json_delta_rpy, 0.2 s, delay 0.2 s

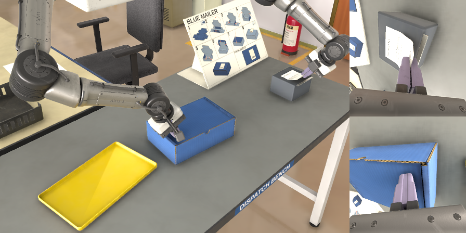R 416 -62 911, 2 41 -91, -4 -91 -41, 0. L 465 547 932, -57 -1 -82, 82 2 -57, 0. Base. Camera 1162 -639 1648, -65 50 -58, 62 78 -2

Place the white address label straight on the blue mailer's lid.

{"left": {"position": {"x": -8.2, "y": 0.1, "z": 22.1}}}
